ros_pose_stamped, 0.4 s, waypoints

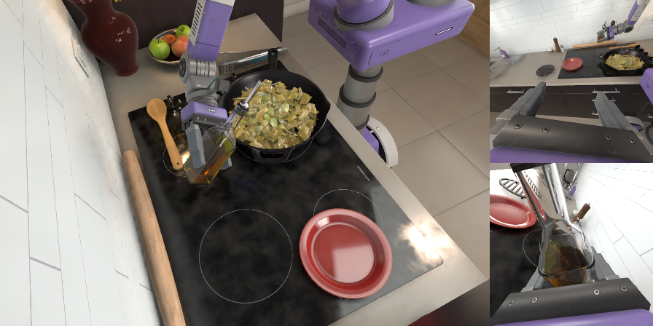R 303 -685 156, 92 -23 -31, 4 -74 67, 61. L 434 78 322, 18 -91 -38, -94 -5 -33, 94. Camera 657 -731 670, -52 17 -84, 40 91 -7
right_pose: {position: {x: 0.3029, y: -0.6852, z: 0.1560}, orientation: {x: 0.781, y: 0.213, z: 0.513, w: 0.287}}
right_gripper: {position: 0.0608}
left_pose: {position: {x: 0.4342, y: 0.0779, z: 0.3224}, orientation: {x: 0.536, y: -0.636, z: 0.487, w: 0.267}}
left_gripper: {position: 0.0940}

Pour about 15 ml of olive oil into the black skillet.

right_pose: {position: {x: 0.2523, y: -0.6673, z: 0.1620}, orientation: {x: 0.725, y: 0.317, z: 0.480, w: 0.379}}
right_gripper: {position: 0.0512}
left_pose: {position: {x: 0.4337, y: 0.0786, z: 0.3225}, orientation: {x: 0.535, y: -0.636, z: 0.488, w: 0.267}}
